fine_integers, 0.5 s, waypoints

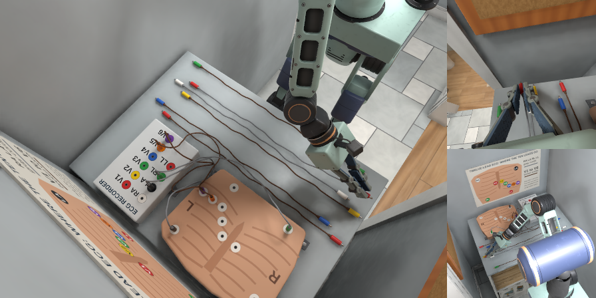R 456 279 78, 0 76 -65, 99 6 8, 10. Base. Camera 800 171 828, -28 -28 -92, -61 79 -5
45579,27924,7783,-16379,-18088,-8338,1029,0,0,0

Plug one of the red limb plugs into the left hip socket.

48547,23434,17294,-14934,-23436,-7036,38,13,6,0
